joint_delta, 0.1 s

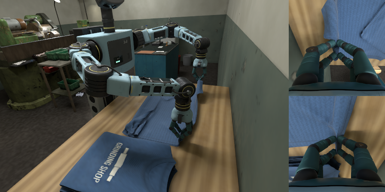R joints 82 33 -96 76 86 -78 36, 550 -172 63, 0 0 -100, 99 14 0, 0, tips 18 -8 131, 19 8 131, -19 8 129, -19 -7 129. L joints 106 59 -115 97 -84 78 -136, 495 306 137, 1 0 -100, -99 -15 -1, 0, tips 19 6 131, 19 -10 131, -19 -7 132, -19 8 131. Torso joints 695. Base. Camera 709 -681 536, -49 73 -47, 85 52 -6

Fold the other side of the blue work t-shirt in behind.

R503525499545497497519500t500522487i500468479m500473483r500527483 L533561490612488521552501t500476486i500533479m500532478r500468478 B500500500
